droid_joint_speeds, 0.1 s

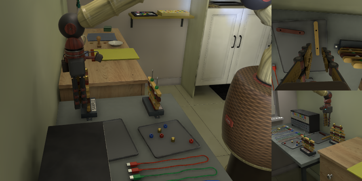R joints 1 52 16 49 0 63 -11, 819 -11 930, -2 -1 -100, 17 -98 0, 26. Torso joints 252. Base. Camera 735 781 1384, -14 -88 -46, -99 14 3

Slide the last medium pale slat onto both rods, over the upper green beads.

[-0.01, 0.25, 0.08, -0.08, 0.00, -0.24, 0.01, 0.80, 0.000, 0.000, 0.000, 0.00]
